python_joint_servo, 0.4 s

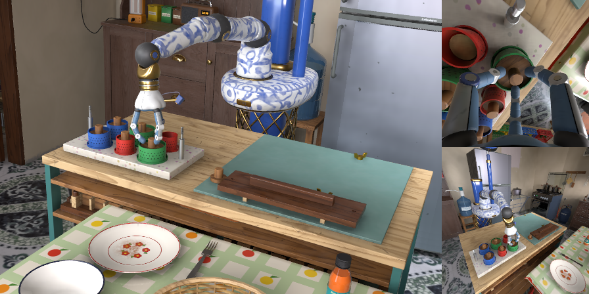R joints -1 74 -28 34 38 72 -19, 736 -44 94, 11 15 -98, 99 1 11, 38, tips 0 -27 146, 23 13 147, -23 13 147. Torso joints 567. Base. Camera 2034 784 698, -84 -39 -38, -44 90 6
arm.servo_j([-0.010, 1.291, -0.489, 0.591, 0.667, 1.259, -0.334])
arm.gripper.move(0.038)
arm.move_thumb(0.000, -0.027, 0.146)
arm.move_index(0.023, 0.013, 0.147)
arm.move_middle(-0.023, 0.013, 0.147)
torso.move(0.567)
base.move(0.000, 0.000, 0.000)

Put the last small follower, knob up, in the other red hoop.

arm.servo_j([-0.001, 1.246, -0.492, 0.546, 0.648, 1.338, -0.305])
arm.gripper.move(0.039)
arm.move_thumb(0.000, -0.028, 0.146)
arm.move_index(0.024, 0.013, 0.146)
